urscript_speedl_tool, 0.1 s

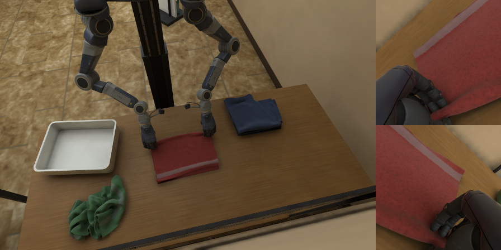R -211 1061 492, 3 100 -9, 27 -10 -96, 19, tips 15 28 124, 21 62 126, 4 62 125, -12 57 122, -27 61 109. L 88 1060 564, 2 100 -9, -20 9 98, 14, tips 15 -31 125, 21 -60 126, 4 -60 126, -12 -60 122, -28 -64 110. Base. Camera 1079, -1 86 50, 100 1 0

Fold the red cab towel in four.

speedl(in_tool([0.002, 0.006, 0.000, 0.00, 0.00, 0.00]), a=5) # right
rq_move(255) # right
set_thumb([0.002, 0.012, 0.001]) # right
set_index([0.000, -0.016, 0.005]) # right
set_middle([0.000, -0.025, 0.002]) # right
set_ring([0.000, -0.018, -0.005]) # right
set_little([0.000, -0.016, 0.000]) # right
speedl(in_tool([-0.003, -0.011, 0.000, 0.00, 0.00, 0.00]), a=5) # left
rq_move(254) # left
set_thumb([0.000, 0.009, 0.002]) # left
set_index([0.000, 0.000, 0.000]) # left
set_middle([0.000, -0.013, 0.001]) # left
set_ring([0.000, 0.021, 0.000]) # left
set_little([0.000, 0.024, 0.000]) # left
set_base([0.000, 0.000, 0.00])
